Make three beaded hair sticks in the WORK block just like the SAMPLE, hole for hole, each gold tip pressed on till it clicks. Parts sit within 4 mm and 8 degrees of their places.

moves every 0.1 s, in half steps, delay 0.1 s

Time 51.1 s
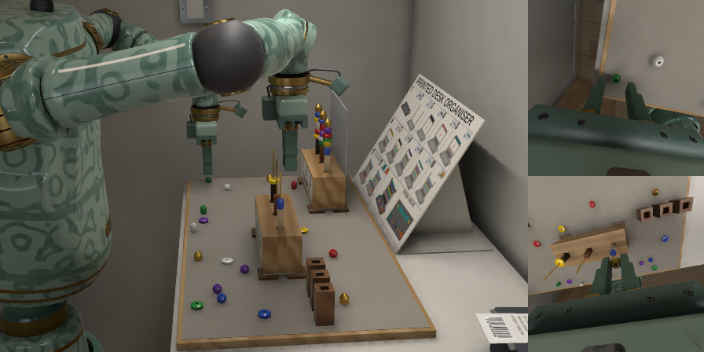C520 R507602540500600500508500400016e487541470 L462645654500600500509500400032e402563682

R492494503
hold
hold
R496512501
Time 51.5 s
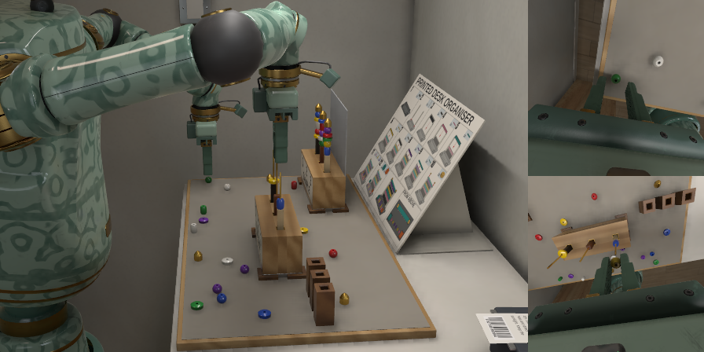C520 R505600541500600500508500400016e486539471 L462645654500600500509500400032e402563682

R494526502
R498526501
R504518499
R504512499
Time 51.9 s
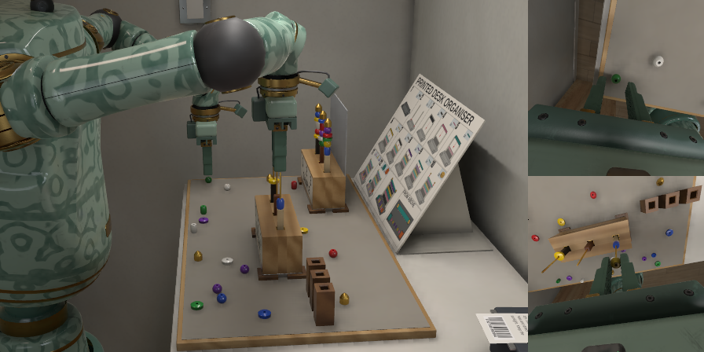C520 R504604541500600500508500400016e487542471 L463645654500600500509500400032e402563682

R504510499
hold
hold
hold
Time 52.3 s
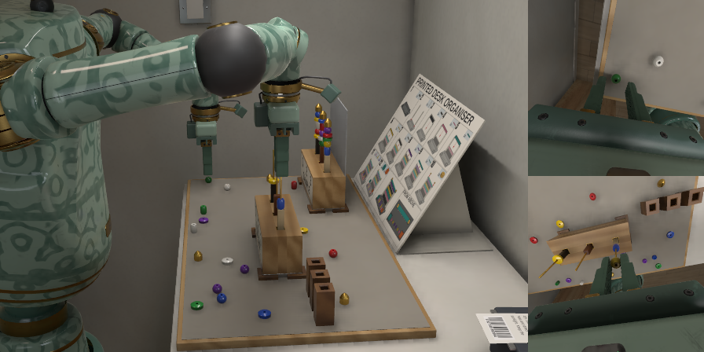C520 R505606541500600500508500400016e487543471 L462645654500600500509500400032e402563682

R497514499
R497530499 L500502500
R498540501 L499516498
R498540501 L499530498
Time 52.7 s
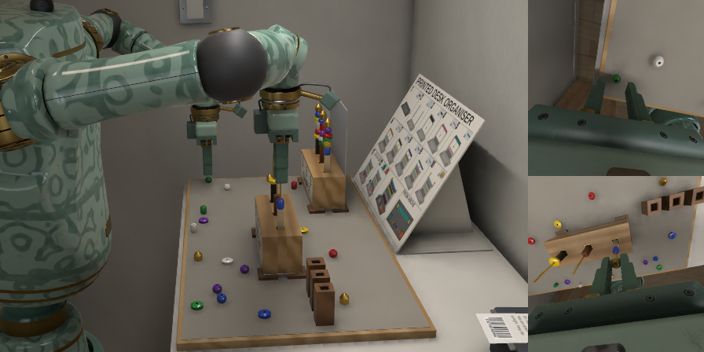C520 R505610541500600500508500400016e488545471 L463646654500600500509500400032e402563682

R498532501 L500530500
R497522499 L500522500
R497512499 L500512500
R500506500
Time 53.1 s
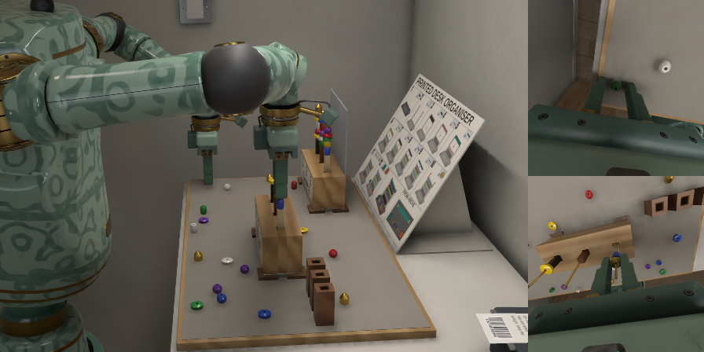C520 R504617541500600500508500400016e488549472 L463652654500600500509500400032e404565682

R500502500
hold
R497498499500500500512 L499498498500500500468
hold
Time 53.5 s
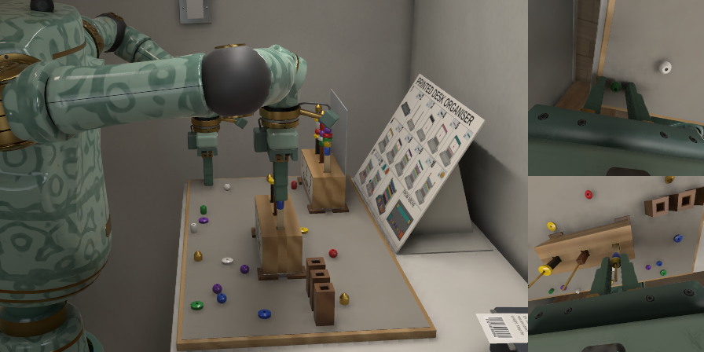C520 R505617541500600500508500400016e489550472 L463652654500600500509500400032e404565682

hold
R500500500
R498496501 L500496500
R487480500 L501480497
R475464496 L502458489
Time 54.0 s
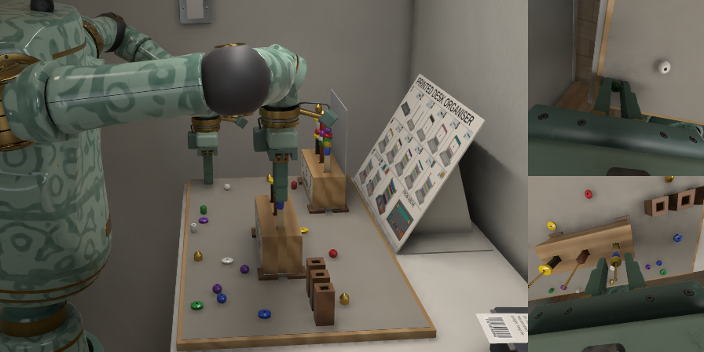C520 R504617541500600500508500400028e489550472 L463651654500600500509500400015e404565682

R468470486 L513442464
R463490472 L523438437
R456524456 L532442420
R447552442500500500509 L534448414
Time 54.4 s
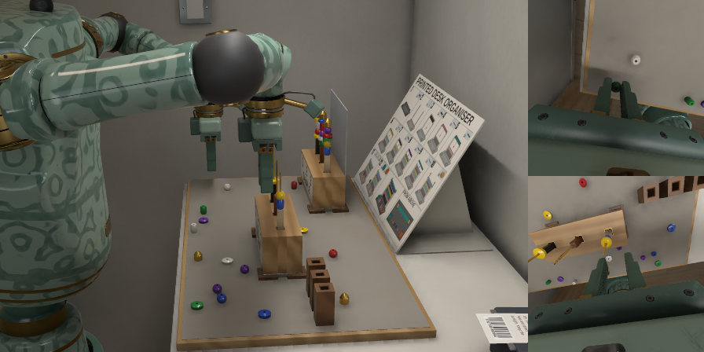C520 R497612537500600500508500400028e487545468 L466639645500600500509500400015e406565682

R440568436 L536452412
R438570436 L535454410499500498500e584516480
R438568436e480552439 L535454410e592508473
R440568436e475554439 L535454410e596502465
